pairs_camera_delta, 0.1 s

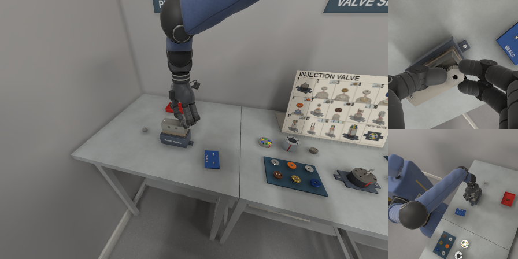R -45 -31 590, 0 76 65, 63 50 -59, 14, tips 0 -20 158, 15 16 160, -15 18 160. Base. Head 3 40. Camera 478, 0 -76 -65

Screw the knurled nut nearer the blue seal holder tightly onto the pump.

position x=+0 y=+1 z=-1 rotation rx=+0.0 ry=+19.4 rz=+16.6 grip=-14 thumb thumb_x=+0 thumb_y=+4 thumb_z=-2 index index_x=+0 index_y=-2 index_z=-1 middle middle_x=+0 middle_y=-4 middle_z=-2 | base forward=+0 left=+0 turn_left=+0.0 | head pan=+0.1 tilt=+0.0
